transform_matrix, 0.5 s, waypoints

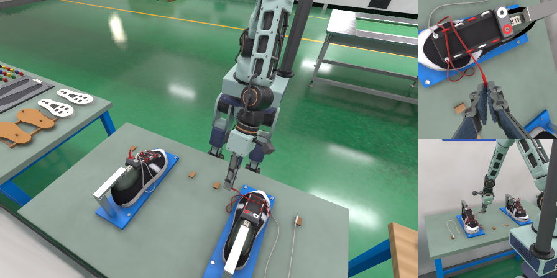R 531 113 137, 42 -3 -91, 90 -11 42, 4. Base. Camera 892 206 698, -64 -30 -71, -44 90 2
matrix: 0.113 0.898 0.424 0.531 0.993 -0.111 -0.031 0.113 0.020 0.425 -0.905 0.137; gripper: 0.004
base: 0.000 0.000 0.000

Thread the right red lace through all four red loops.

matrix: 0.463 0.841 0.279 0.512 0.884 -0.463 -0.068 -0.008 0.072 0.278 -0.958 0.221; gripper: 0.000
